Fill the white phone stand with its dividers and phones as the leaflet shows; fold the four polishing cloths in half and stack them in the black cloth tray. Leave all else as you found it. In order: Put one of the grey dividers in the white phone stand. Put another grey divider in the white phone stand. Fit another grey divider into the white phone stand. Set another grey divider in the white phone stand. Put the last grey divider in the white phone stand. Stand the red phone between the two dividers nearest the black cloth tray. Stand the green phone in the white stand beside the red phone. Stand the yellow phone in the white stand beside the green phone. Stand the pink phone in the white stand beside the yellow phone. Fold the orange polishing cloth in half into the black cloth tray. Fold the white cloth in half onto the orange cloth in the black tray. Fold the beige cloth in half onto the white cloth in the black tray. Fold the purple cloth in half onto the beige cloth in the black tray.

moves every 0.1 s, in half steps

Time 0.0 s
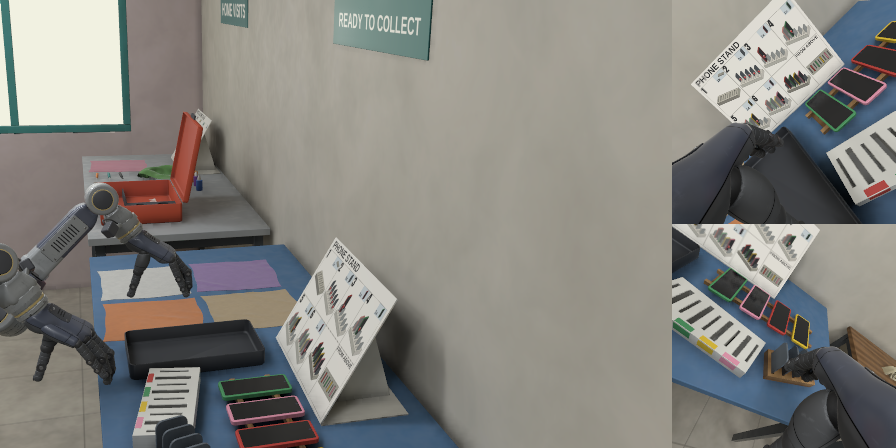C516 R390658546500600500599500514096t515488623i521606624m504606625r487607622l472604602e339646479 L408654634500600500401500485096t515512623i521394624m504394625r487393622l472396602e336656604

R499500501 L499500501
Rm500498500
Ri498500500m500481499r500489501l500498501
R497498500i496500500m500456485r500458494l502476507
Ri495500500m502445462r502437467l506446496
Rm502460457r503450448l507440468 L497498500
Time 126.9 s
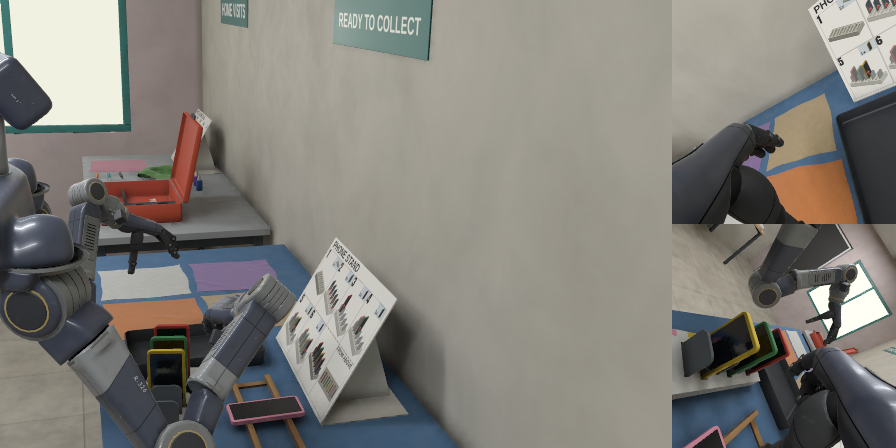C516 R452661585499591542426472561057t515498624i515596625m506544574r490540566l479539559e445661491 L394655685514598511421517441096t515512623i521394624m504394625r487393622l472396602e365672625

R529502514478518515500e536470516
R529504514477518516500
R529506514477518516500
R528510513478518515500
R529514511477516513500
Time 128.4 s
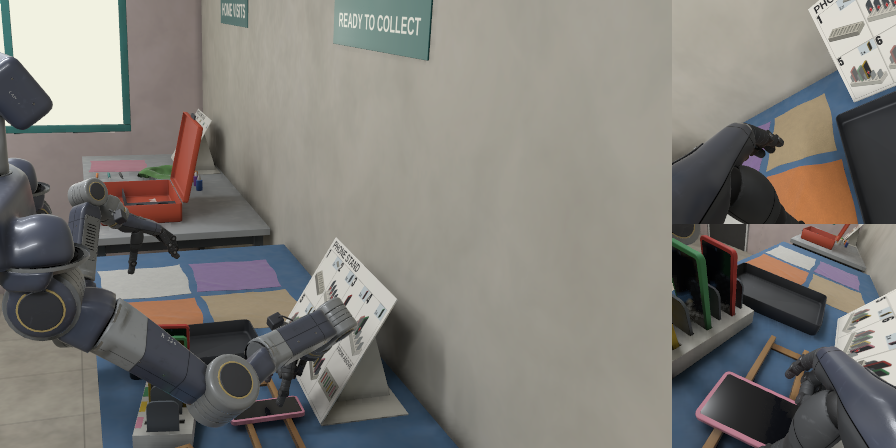C516 R475689593467594490469499595057t515498624i515596625m506544574r490540566l479539559e459646512 L394655685514598511421517441096t515512623i521394624m504394625r487393622l472396602e365672625

R501542499497502500500
R499536499499500499500
R499530499
R499520499
R499512499
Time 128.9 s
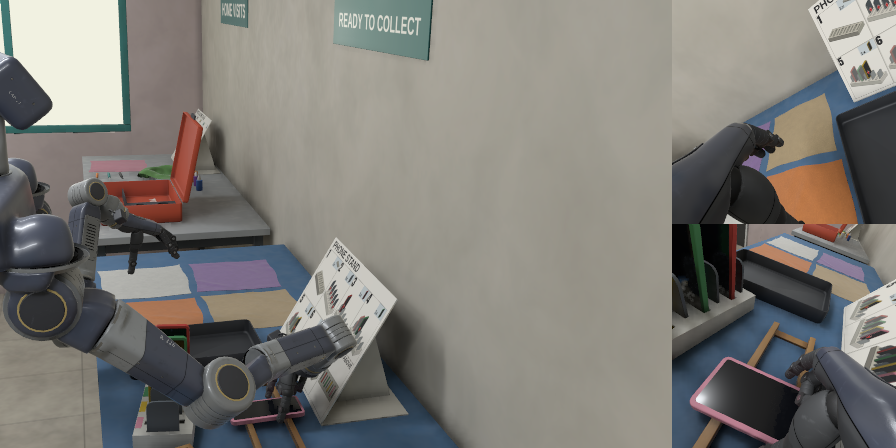C516 R475698593467594489469500595057t515498624i515596625m506544574r490540566l479539559e457648514 L394655685514598511421517441096t515512623i521394624m504394625r487393622l472396602e365672625

R499506499
hold
hold
Rt500506500i500495500
Ri500494500
Rt500506500i500495500
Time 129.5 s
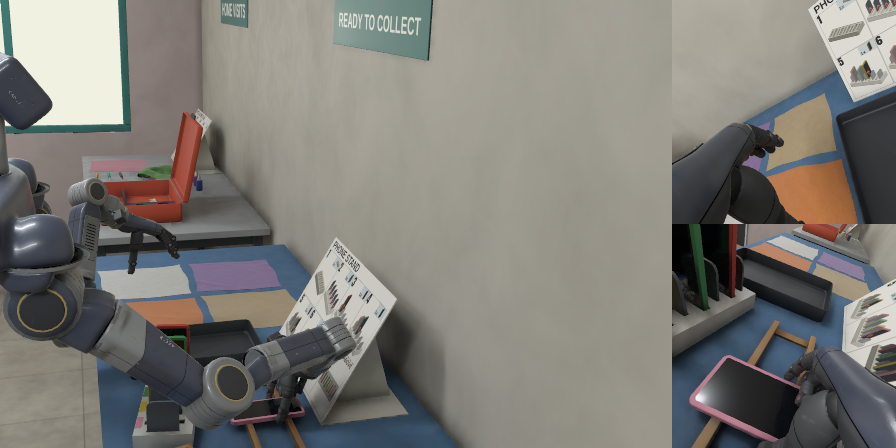C516 R475699593468594489470500595050t515502624i515591625m506544574r490540566l479539559e457648514 L394655685514598511421517441096t515512623i521394624m504394625r487393622l472396602e365672625

Rt500501500i500494500
Ri500494500
Rt500503500i500498500
Rt501518500i501487500m500500499r500500499l500500499
Rt502532497i502474498m500500497r500500497l500500497
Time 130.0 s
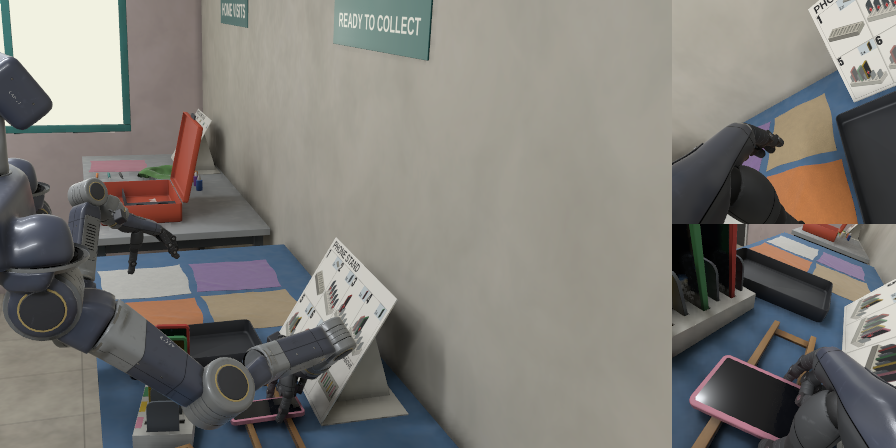C516 R475699593468594489470500595047t515504624i515588625m506544574r490540566l479539559e457648514 L394655685514598511421517441096t515512623i521394624m504394625r487393622l472396602e365672625

Rt503540494i503464494l501500497
Rt502538494i503463494m500500497r500500497
Rt502538493i503462493m500500497r500500497l501501498
Rm500500497l500500498
Rt503538493m500500497r500500497l500500498
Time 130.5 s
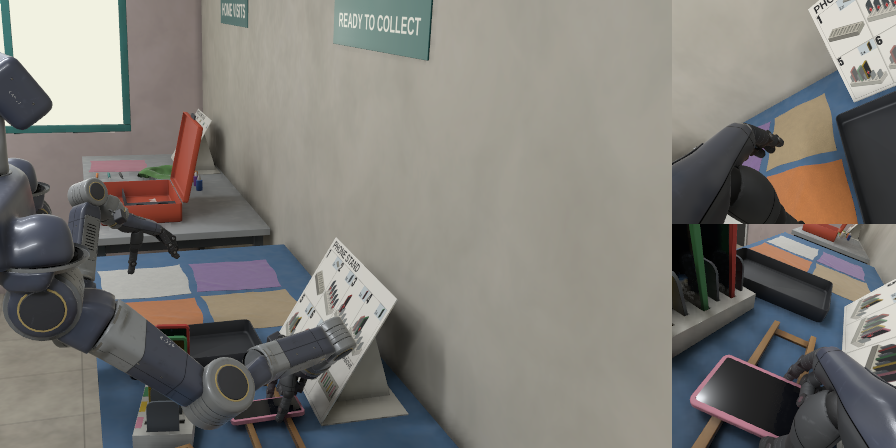C516 R475699593468594489470500595044t514507624i516588625m506544568r490540561l479539555e457648514 L394655685514598511421517441096t515512623i521394624m504394625r487393622l472396602e365672625

R500498500m500500497l500500498
R500492500m500500497r500501497l500501498
R499486499
R499476499m500501497r500501498l500501498
R499468499
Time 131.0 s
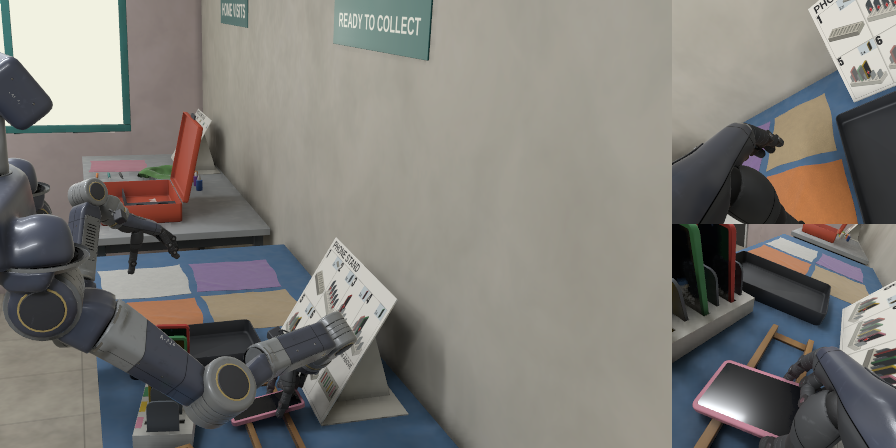C516 R475695593468594489470500595044t514507624i515588625m506545564r490541557l479541552e458648513 L394655685514598511421517441096t515512623i521394624m504394625r487393622l472396602e365672625

R497460497
R496454496504498499500r499501499l500501499
R492450497509494495500
R487450495512490492500e507494478
R485450492517486489500
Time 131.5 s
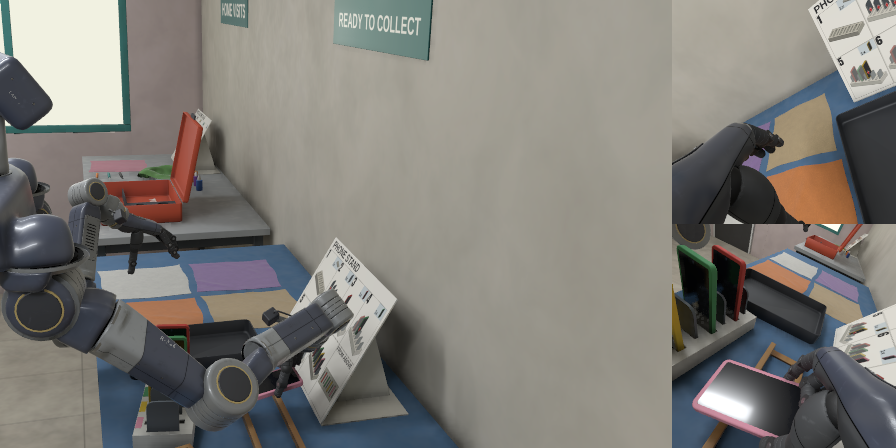C516 R474683593473596495464495593045t514507624i515588625m506545563r490542556l478542551e459646510 L394655685514598511421517441096t515512623i521394624m504394625r487393622l472396602e365672625

R483452491522484488500
R481454491520484487500
R481454491520484487500
R481456491522484488500
R481458488522484488500
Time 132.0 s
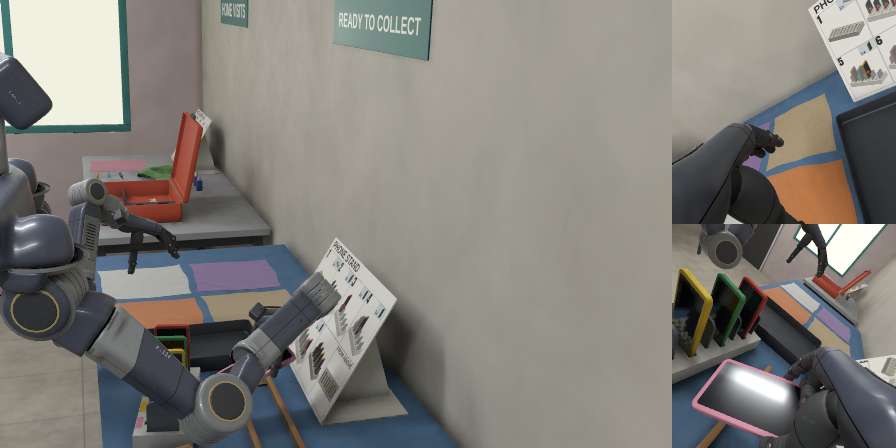C516 R469671591485598512449482584045t514507624i515588625m506545563r490542556l478542551e458649503 L394655685514598511421517441096t515512623i521394624m504394625r487393622l472396602e365672625

R479462486520484487500
R478468485522484485500
R477472483522482485500
R478474482520482487500
R477476481522484488500
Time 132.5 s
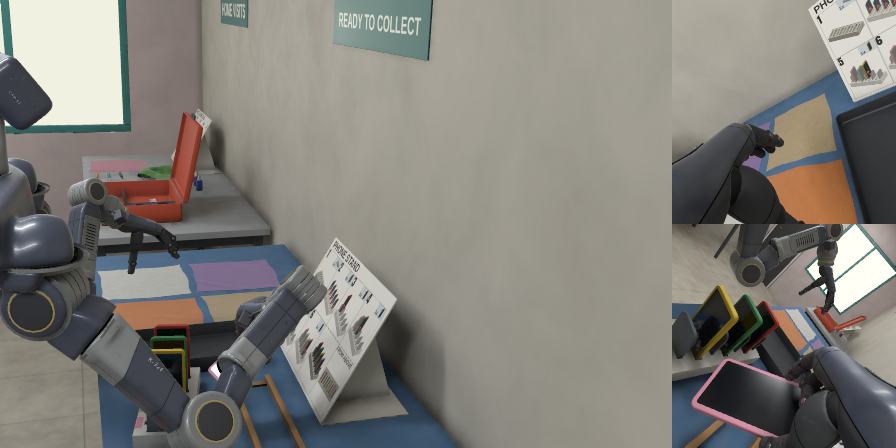C516 R464662588495595530434474570045t514507624i515588625m506545563r490542556l478542551e454653497 L394655685514598511421517441096t515512623i521394624m504394625r487393622l472396602e365672625

R475480482522484488500
R475482479520484487500e483516478
R475484479522484485500e481516476
R475486479522482485500
R474486478520482487500
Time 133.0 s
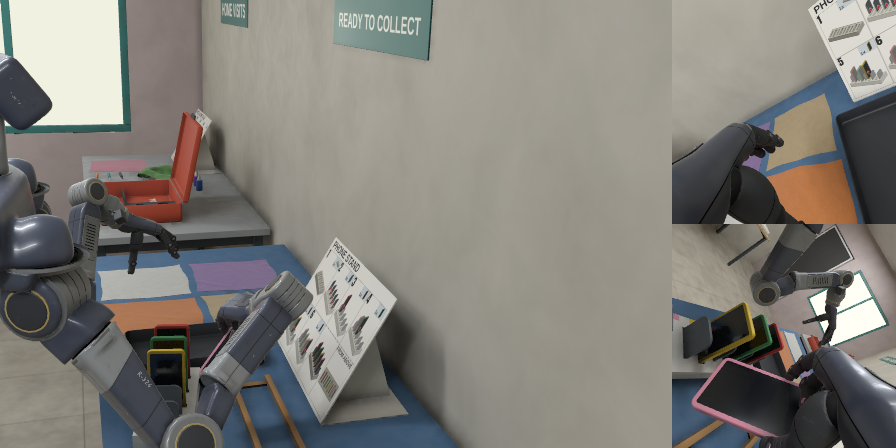C516 R458658583501587549420471553045t515507624i516588625m506545563r490542556l478542551e449658492 L394655685514598511421517441096t515512623i521394624m504394625r487393622l472396602e365672625

R474488478520484487500
R474490478520484487500
R476490476520484487500
R474490478523484487500
R474490478523482487500
